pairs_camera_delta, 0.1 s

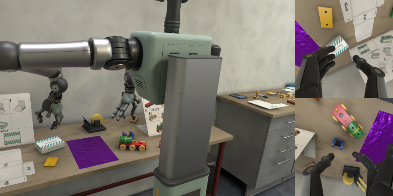R -115 102 1363, -9 94 34, -66 21 -72, 47, tips 0 -35 145, 23 102 129, 0 30 147, -23 100 131. L -502 123 1148, -43 78 46, -90 -35 -25, 45, tips 0 32 144, 23 -31 146, 0 -30 146, -23 -30 146. Base. Camera 669, 7 -96 -28

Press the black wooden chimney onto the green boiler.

R: position x=+3 y=-26 z=+15 rotation rx=+3.0 ry=-16.5 rz=-5.5 grip=-21 thumb thumb_x=+0 thumb_y=+6 thumb_z=-1 index index_x=+0 index_y=-1 index_z=+1 middle middle_x=+0 middle_y=-11 middle_z=-3 ring ring_x=+0 ring_y=+3 ring_z=-2 | L: position x=+0 y=+0 z=+0 grip=+1 thumb thumb_x=+0 thumb_y=+1 thumb_z=+0 index index_x=+0 index_y=+0 index_z=+0 middle middle_x=+0 middle_y=+0 middle_z=+0 ring ring_x=+0 ring_y=+0 ring_z=+0 | base forward=+0 left=+0 turn_left=+0.0
